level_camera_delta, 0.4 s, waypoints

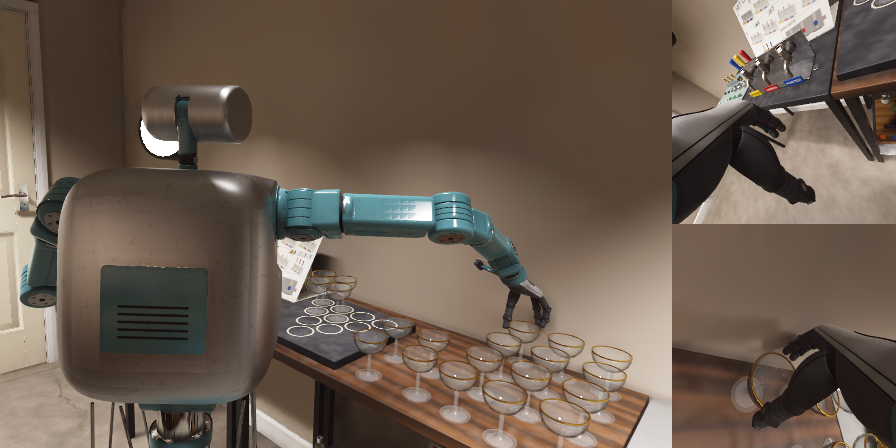R 519 440 1181, -1 100 0, 96 1 29, 92, tips 15 -6 124, 21 101 125, 4 101 125. L -425 463 1235, 0 100 0, 3 0 -100, 88, tips 15 5 124, 21 -98 125, 4 -98 125. Base. Camera 555, 1 16 99, 100 -4 0

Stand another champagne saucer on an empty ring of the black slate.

R500511500500500500488t500505501i500497501m500496500 L500500500t500500500i500500500m500500500 B500500500
